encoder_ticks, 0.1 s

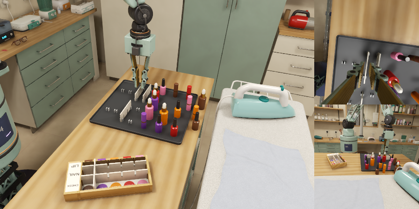R joints -40 40 113 0 27 -49, 570 457 74, 0 0 -100, 100 0 0, 18. Torso joints 148. Camera 956 -569 729, -22 78 -58, 95 30 4
1589,2508,3330,2044,2354,1489,18,148

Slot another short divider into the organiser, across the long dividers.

1589,2521,3334,2043,2336,1490,18,148
